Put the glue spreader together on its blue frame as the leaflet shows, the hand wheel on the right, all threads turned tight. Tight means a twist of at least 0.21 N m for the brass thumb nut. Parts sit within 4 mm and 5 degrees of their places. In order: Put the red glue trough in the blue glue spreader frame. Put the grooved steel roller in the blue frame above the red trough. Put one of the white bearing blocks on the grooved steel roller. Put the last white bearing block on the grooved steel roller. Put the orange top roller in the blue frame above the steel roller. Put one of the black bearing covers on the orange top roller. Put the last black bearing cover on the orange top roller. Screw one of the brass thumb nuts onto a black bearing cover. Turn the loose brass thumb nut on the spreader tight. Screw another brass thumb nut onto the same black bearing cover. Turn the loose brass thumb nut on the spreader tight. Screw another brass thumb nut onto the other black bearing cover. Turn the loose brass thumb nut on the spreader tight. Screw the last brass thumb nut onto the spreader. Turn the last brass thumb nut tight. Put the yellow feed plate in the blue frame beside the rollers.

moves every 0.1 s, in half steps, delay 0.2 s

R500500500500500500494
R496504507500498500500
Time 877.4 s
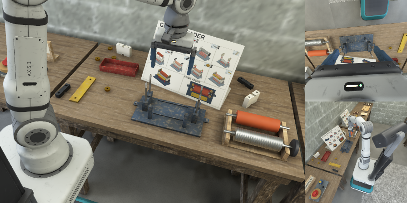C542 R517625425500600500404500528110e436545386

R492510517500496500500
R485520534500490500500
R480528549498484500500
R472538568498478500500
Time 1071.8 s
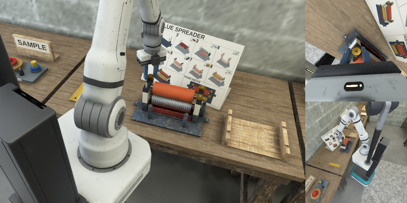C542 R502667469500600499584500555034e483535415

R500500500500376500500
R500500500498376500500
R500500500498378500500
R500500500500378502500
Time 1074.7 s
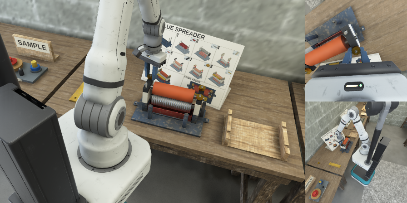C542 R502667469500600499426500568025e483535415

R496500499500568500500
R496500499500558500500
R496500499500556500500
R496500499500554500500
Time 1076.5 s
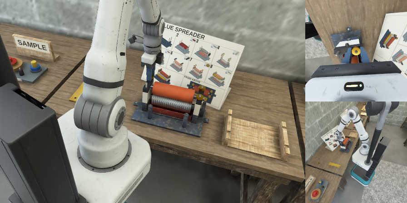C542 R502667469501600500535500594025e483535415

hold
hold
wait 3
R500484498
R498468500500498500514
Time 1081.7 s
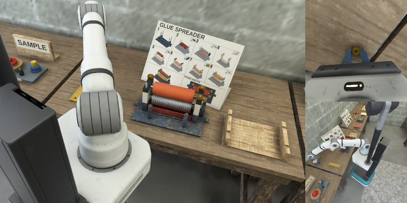C542 R430702551500600500403500475025e448604468

R500486500
R500470498
R506450491500494500500
R515436479500486500500
R532430456500474500500
R547432434500462500500
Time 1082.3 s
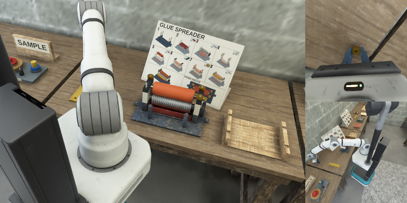C542 R430697550500600500403500474025e448599467

R555438422500454500500
R556444418498450500500
R557448416498448500500
R559450414498444500500
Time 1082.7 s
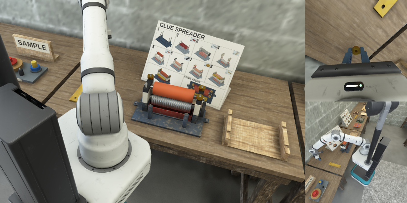C542 R438683539500600501413500452025e453577459

R559452412500440498500
R561454413500438498500
R561456413500438500500
R561456415498436500500
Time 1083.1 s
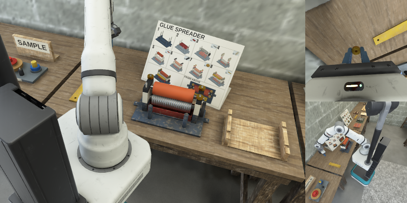C542 R450673522500600501438500422025e459559447

R561458413498436498500
R559460412498436498500
R561460413500436500500
R561460413500436500500
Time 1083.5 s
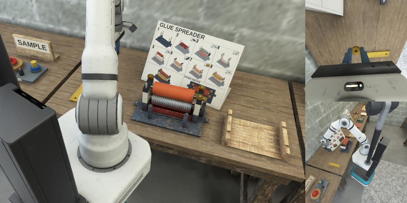C542 R464663502500600501483501401025e467542429

R561462413498438500500
R562464411498440498500
R564468411498444498500
R564470409500446500500
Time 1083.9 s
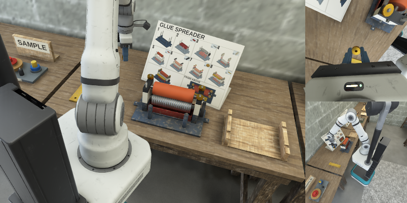C542 R475656486499600501522501403025e471535417

R564472409498450500500
R562478411498454500500
R553492423498464498500
R543504442500474498500
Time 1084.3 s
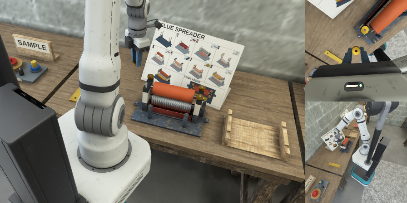C542 R488650467499600501557501418025e474529400

R527516467498484498500
R513520486498490500500
R503518496
R500510500
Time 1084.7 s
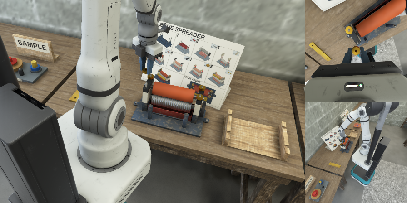C542 R497651455500600500573500432025e475527393

R500504500
R500502500
hold
hold
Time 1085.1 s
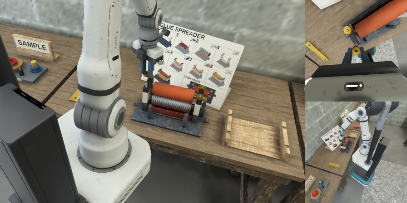C542 R498653454500600500574500433025e476527394

hold
R500510502
R502520502
R502530500
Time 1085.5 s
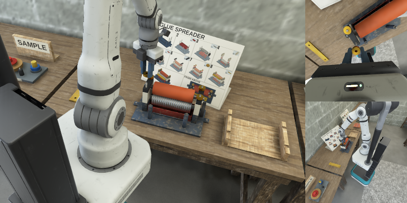C542 R498653454500600500574500433025e476527394

R502532500
R500528500
R500522500
R498516500
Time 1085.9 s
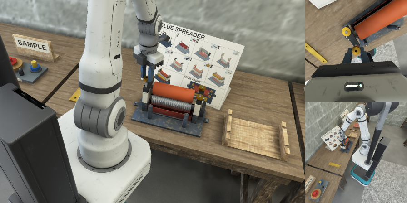C542 R498660455500600500574500433025e478529400

R500516500
R500514500
R500516500
R500514500
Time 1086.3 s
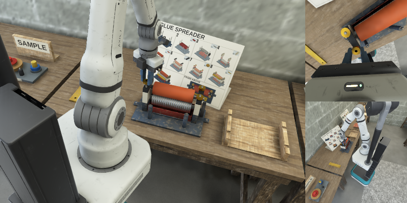C542 R498663455500600500574500433025e479530402

R500512500
R500506500
R500504500
hold
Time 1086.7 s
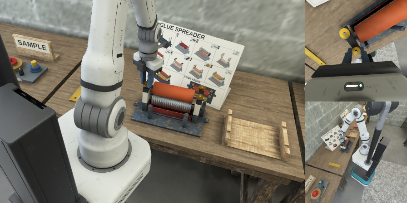C542 R498666455500600499574500433025e480531404

hold
R500504500502548500500
R500504500500596500500
R500502500500622500500
R500502500500624500500
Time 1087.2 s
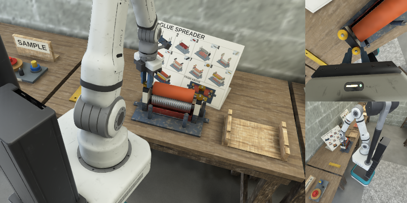C542 R498666455500600500558500419025e480531405

R500502500500624500500
R500502500500624500500
R500502500500624500500
R500502500500624500500
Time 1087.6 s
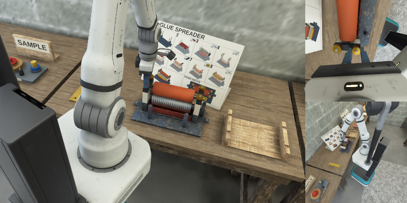C542 R498666454500600500477500403025e480531404

R500502502500624500500
R500502502500624500500
R500502502500624500500
R500502502500624500500
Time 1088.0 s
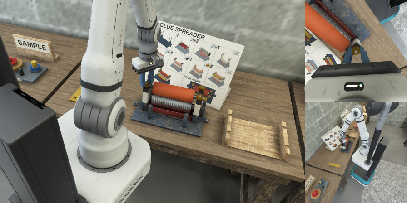C542 R498666454500600500411500455025e480531404

R500502502500624500500
R500502502500624500500
R500502502502624500500
R500502502502624500500
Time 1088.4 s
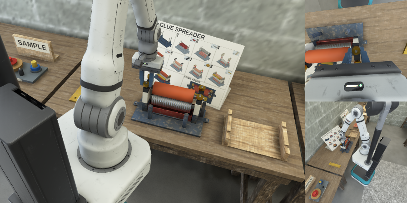C542 R498666454500600500408500539025e479531405

R500502502500624500500
R500502500500624502500
R500502500502624500500
R500502500500624500500
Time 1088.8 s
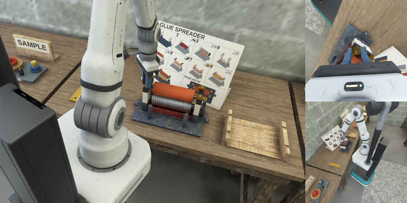C542 R498666454500600500470500595025e479531405

R500502500500624500500
R500502500500624500500
R500502500500624500500
R500502500500624500500
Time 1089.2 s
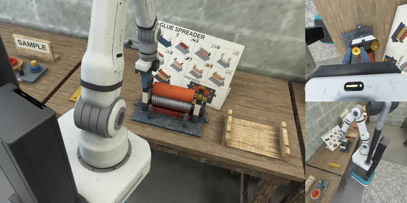C542 R498666455500600500553500585025e480531405

R500502500502624500500
R500502500500618500510
R500502500500578500509
R500502500500526500500
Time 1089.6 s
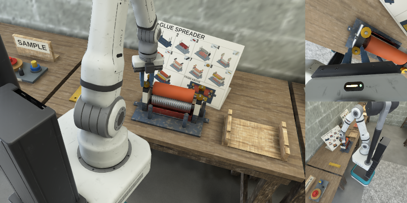C542 R498666455500600500599500514025e480531405

R500500500500460500500
R500500500500410500500
R500498500500386500500
R500500500500382500500
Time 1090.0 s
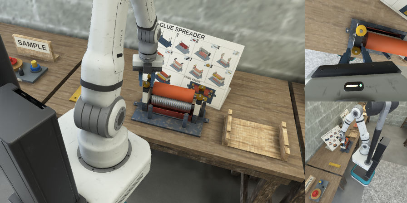C542 R498666455500600500599500511034e480531405

R500500500500380500500
R500500500500380500500
R500500500500380500500
R500500500500380500500
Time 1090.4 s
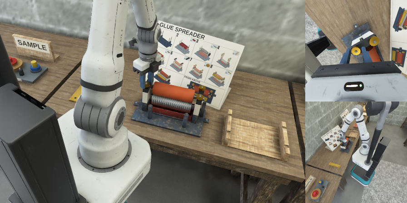C542 R498666455500600500558500581034e480531405

R500500500500380500500
R500500500500380500500
R500498500500380500500
R500498500500380500500
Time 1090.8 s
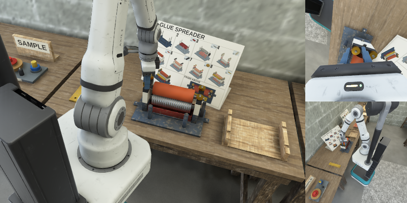C542 R498666455500600500477500597034e480531405

R500500500500380500500
R500500500500380500500
R500500500500380500500
R500500500500382500500
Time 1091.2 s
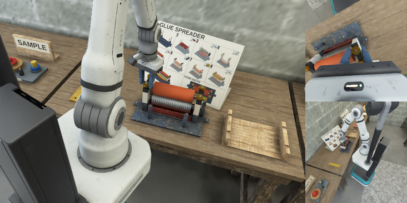C542 R498666455500600500407500538034e480531405

R500500498500382498500
R500500500500380498500
R500500500500380500500
R500500500500380500500
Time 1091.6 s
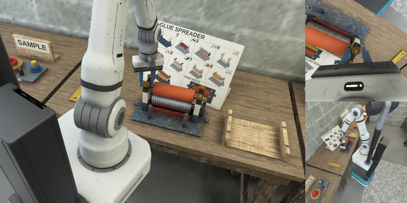C542 R498666455500600500410500456034e480531405

R500500500500380500500
R500498500500380500500
R500498500500380500500
R500500500500380500500
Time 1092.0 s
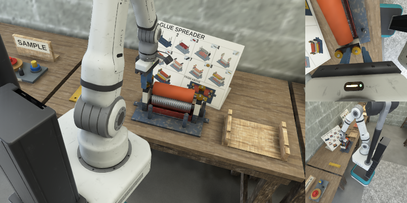C542 R498666455500600500464500407034e480531405

R500500500500380500500
R500500500502388500482
R500500500502426500500
R500500498500468500500
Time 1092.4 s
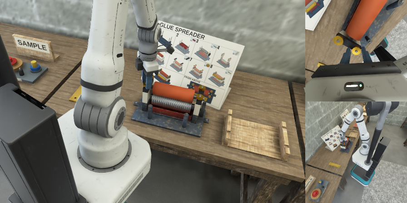C542 R498666455500600499546500411034e480531405

hold
hold
hold
hold
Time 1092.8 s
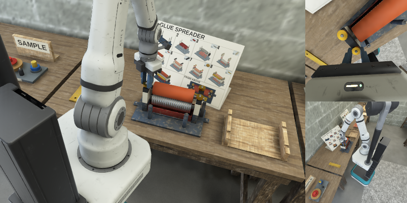C542 R498666455500600500565500424025e480531405

R500500500500548500500
R500500500500596500500
R500500500500618500500
R500500500500618500500
R500500500500620500500
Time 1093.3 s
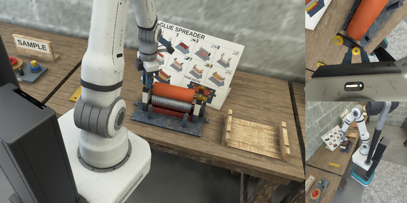C542 R498666455500600500528500404025e480531405

R500500500500620500500
R500500500500620500500
R500500502500620500500
R500500502500620500500
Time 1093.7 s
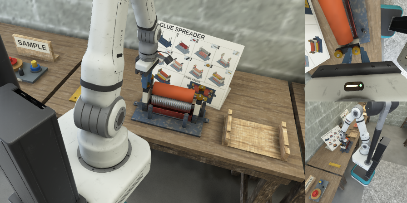C542 R498666454500600500438500421025e480531405

R500500502500620500500
R500500502500620502500
R500500502500622502500
R500500502500622502500
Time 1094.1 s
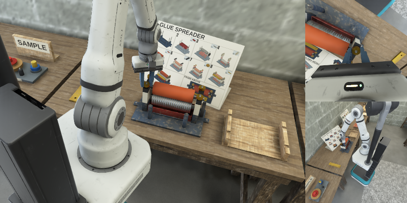C542 R498666454500600500401500484025e480531405

R500500502500620500500
R500500502500620500500
R500500502500620500500
R500500502500620500500
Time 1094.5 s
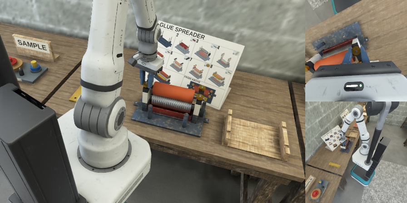C542 R498666454500600500423500564025e480531405

R500500500500620500500
R500500500502620500500
R500500500502620500500
R500500500500620500500
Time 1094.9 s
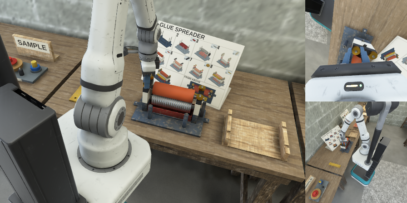C542 R498666454500600500497500600025e480531405

R500500500500620500500
R500500500500620500500
R500500500500620500500
R500500500500620500500
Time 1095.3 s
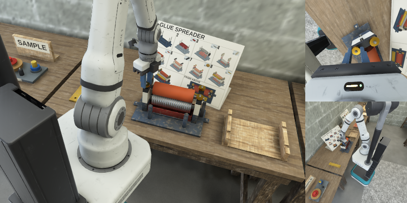C542 R498666455500600500573500569025e480531405

R500500500500614500510
R500500500500574500509
R500500500500524500500
R500500500500460500500
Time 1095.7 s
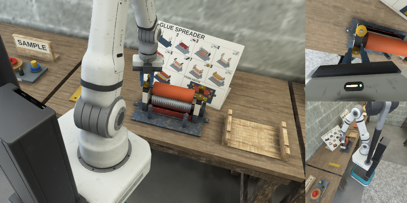C542 R498666455500600500600500495025e480531405

R500500500500410500500
R500500500500384500500
R500500500500380500500
R500500500500380500500
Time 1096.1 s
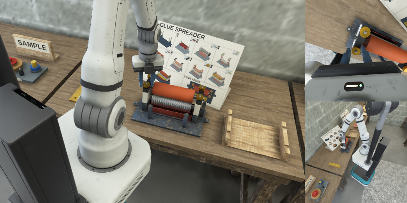C542 R498666455500600500595500530034e480531405

R500500500500380500500
R500500500500380500500
R500500500500380500500
R500498500500382500500
